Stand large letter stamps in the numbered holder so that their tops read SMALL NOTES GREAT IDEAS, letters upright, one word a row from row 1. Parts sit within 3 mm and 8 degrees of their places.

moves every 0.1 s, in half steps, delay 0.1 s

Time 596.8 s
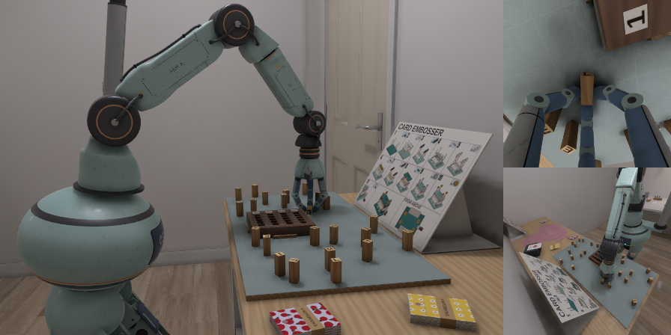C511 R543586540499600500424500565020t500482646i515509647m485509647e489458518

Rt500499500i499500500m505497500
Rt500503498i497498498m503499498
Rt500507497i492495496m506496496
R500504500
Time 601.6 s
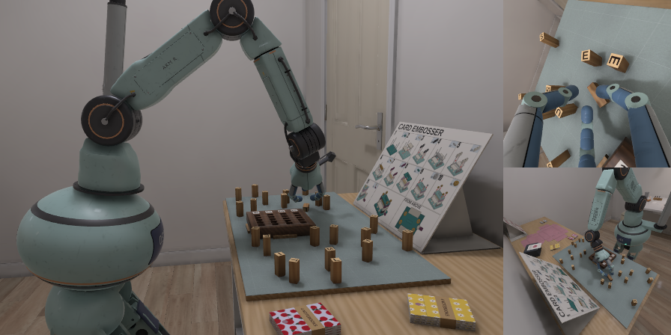C511 R540576541510571569497570429028t500478647i519512647m481511646e492456497

R500502500500508504500
hold
hold
hold
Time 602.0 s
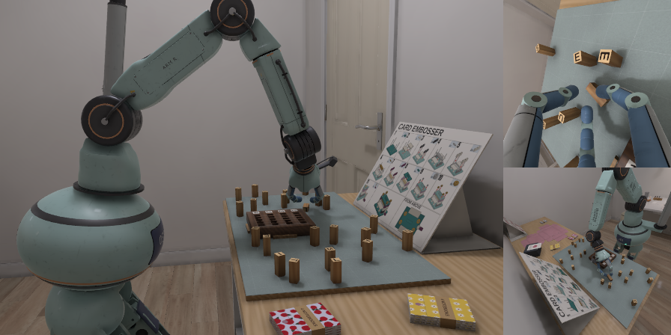C511 R540577541513571570486571431028t500478647i519512647m481511646e492456497

R500514500
R499528498
R499532498
R499530498502502499500
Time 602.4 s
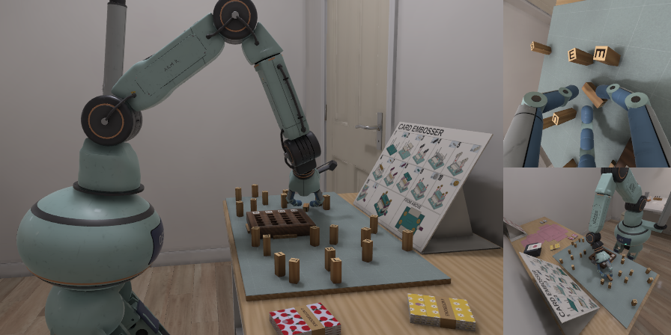C511 R540581541513571570487571431028t500478647i519512647m481511646e493458497

R499520498
R499510498
hold
Ri500501500
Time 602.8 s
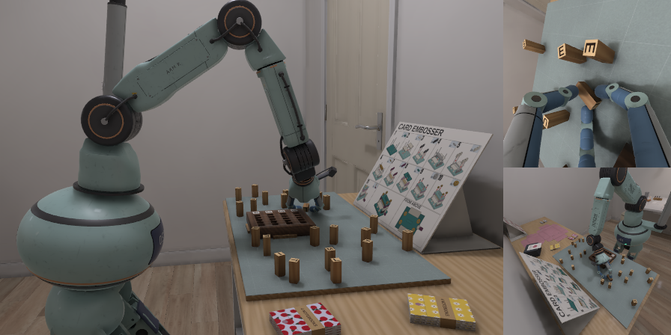C511 R540584540514570570486571431027t500478647i519510647m481510646e496461496

Rt500506500i495498500m504499501
Rm504499500
Rt500506500m504498500
Rt500506500i495498500m505498500
Rt500506500i495498500m505498500
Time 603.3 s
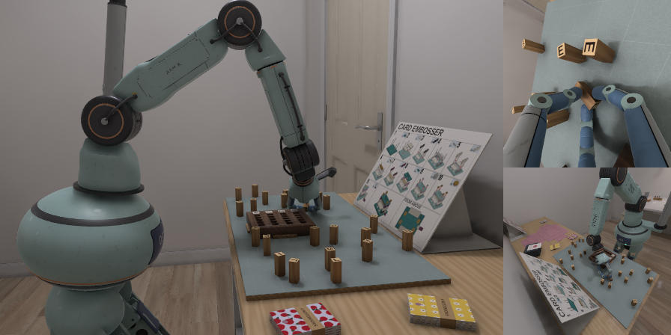C511 R540585540514570570486571431018t500484647i515508647m484508647e496461496

Rt500506500i499500500m500501500
Rt500506499
Rt500503499i495498498m505498498
Rt500504497i490495496m510495496
hold
R500500500
